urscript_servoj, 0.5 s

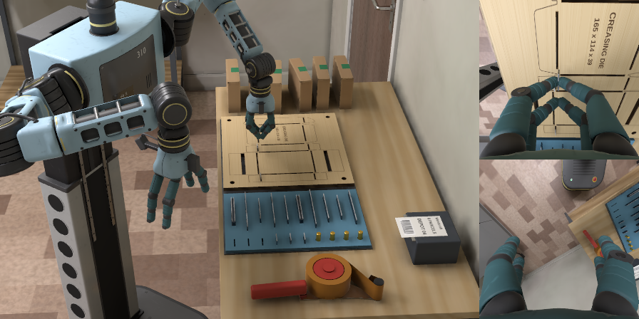R joints 118 60 -102 108 -73 98 138, 437 -254 1169, 0 0 -100, 0 100 0, 112, tips 19 -66 131, 19 66 131, -19 66 131, -19 -66 131. L joints 73 115 -117 128 -113 52 53, 210 442 871, 0 -1 -100, 83 56 0, 0, tips 18 5 130, 19 -7 131, -19 -6 130, -19 4 130. Torso joints 783. Base. Camera 1151 -1137 2056, -44 69 -57, 85 53 -2
servoj([2.0546, 1.0494, -1.7744, 1.8916, -1.2744, 1.7034, 2.4080]) # right
rq_move(0) # right
set_thumb([0.019, -0.066, 0.131]) # right
set_index([0.019, 0.066, 0.131]) # right
set_middle([-0.019, 0.066, 0.131]) # right
set_ring([-0.019, -0.066, 0.131]) # right
servoj([1.2720, 2.0046, -2.0476, 2.2307, -1.9775, 0.9080, 0.9321]) # left
rq_move(255) # left
set_thumb([0.018, 0.005, 0.130]) # left
set_index([0.019, -0.007, 0.131]) # left
set_middle([-0.019, -0.006, 0.130]) # left
set_ring([-0.019, 0.004, 0.130]) # left
set_torso([0.783])
set_base([0.000, 0.000, 0.0000])

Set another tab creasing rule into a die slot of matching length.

servoj([2.0572, 1.0454, -1.7721, 1.8849, -1.2715, 1.7081, 2.4062]) # right
servoj([1.2041, 2.2127, -2.0665, 2.0143, -1.7232, 0.7627, 0.4066]) # left
set_thumb([0.018, -0.011, 0.122]) # left
set_index([0.019, 0.018, 0.116]) # left
set_middle([-0.019, 0.016, 0.117]) # left
set_ring([-0.019, -0.019, 0.116]) # left
set_torso([0.781])
